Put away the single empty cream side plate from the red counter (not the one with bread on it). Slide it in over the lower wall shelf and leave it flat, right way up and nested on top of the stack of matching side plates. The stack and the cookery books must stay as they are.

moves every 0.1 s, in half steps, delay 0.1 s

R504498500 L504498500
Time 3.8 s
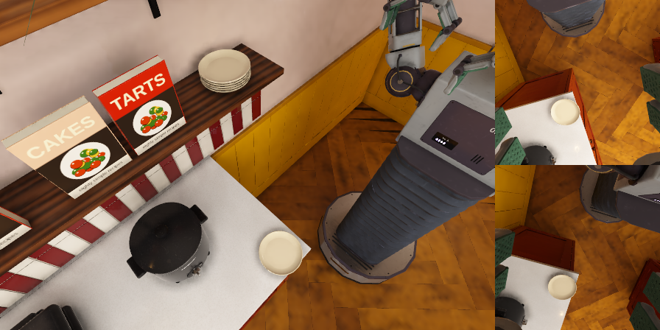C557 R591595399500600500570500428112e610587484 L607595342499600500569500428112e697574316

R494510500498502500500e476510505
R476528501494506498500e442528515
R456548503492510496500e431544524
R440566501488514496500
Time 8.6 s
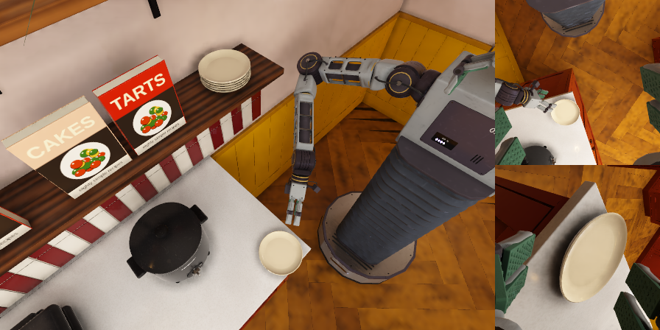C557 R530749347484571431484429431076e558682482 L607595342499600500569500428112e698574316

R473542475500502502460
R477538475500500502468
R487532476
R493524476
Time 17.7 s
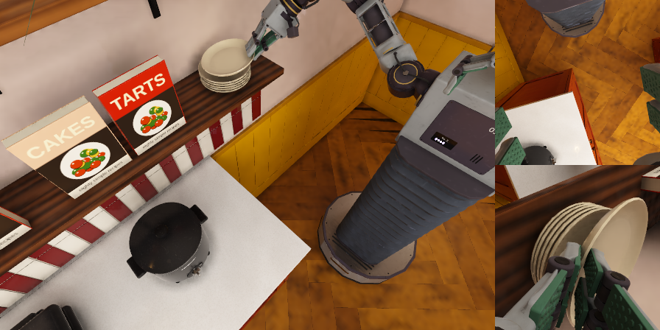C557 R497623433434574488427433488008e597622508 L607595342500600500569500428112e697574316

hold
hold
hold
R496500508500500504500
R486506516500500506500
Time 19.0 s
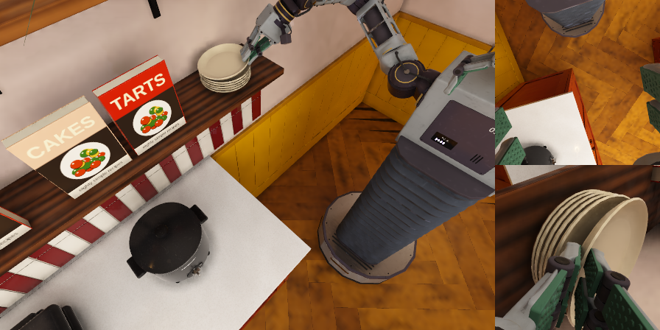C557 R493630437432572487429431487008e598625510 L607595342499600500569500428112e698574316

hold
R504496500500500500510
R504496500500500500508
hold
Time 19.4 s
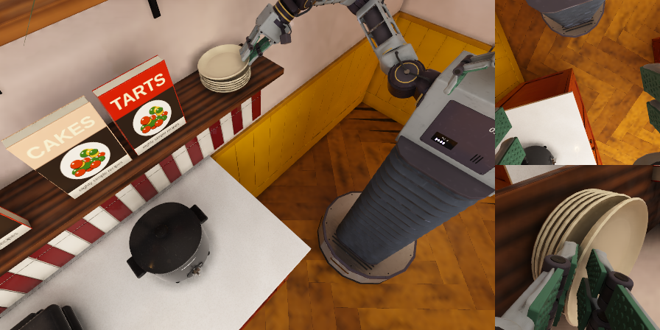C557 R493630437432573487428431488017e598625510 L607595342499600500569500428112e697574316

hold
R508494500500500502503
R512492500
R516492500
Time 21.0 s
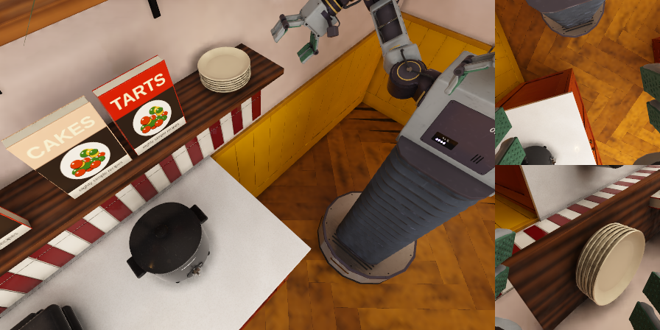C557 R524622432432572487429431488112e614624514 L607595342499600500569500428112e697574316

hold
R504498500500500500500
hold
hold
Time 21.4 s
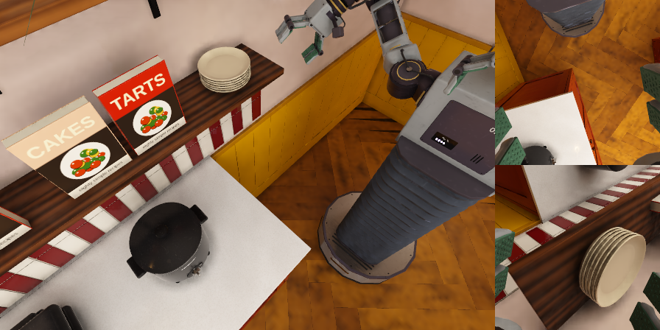C557 R526623431432572487429431488112e615624514 L607595342500600500569500428112e697574316

hold
hold
R508496500
hold
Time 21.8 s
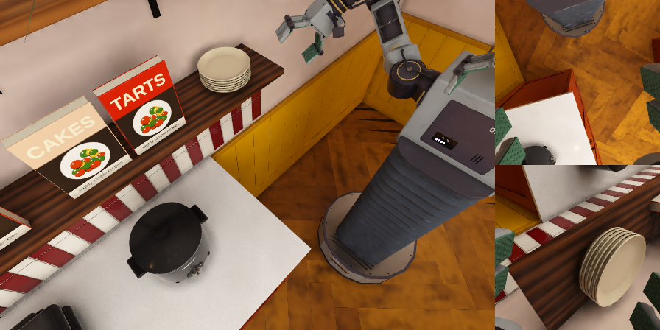C557 R526622431432572487429431488112e615624514 L607595342499600500569500428112e697574316

hold
hold
hold
hold
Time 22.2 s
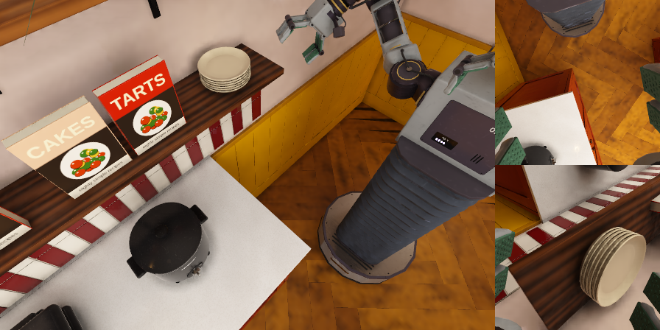C557 R527622431432572487429431488112e615624514 L607595342499600500569500428112e697574316

hold
hold
hold
hold
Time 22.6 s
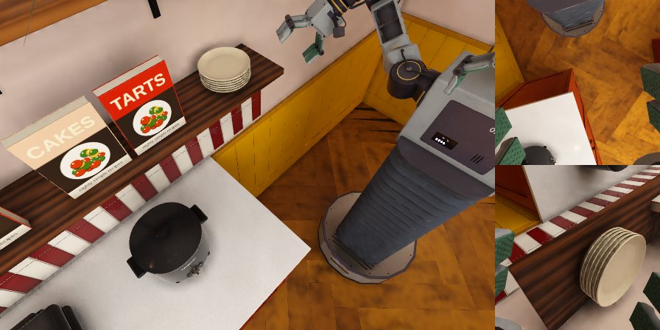C557 R527622431432572487429431488112e615624514 L607595342499600500569500428112e697574316

done
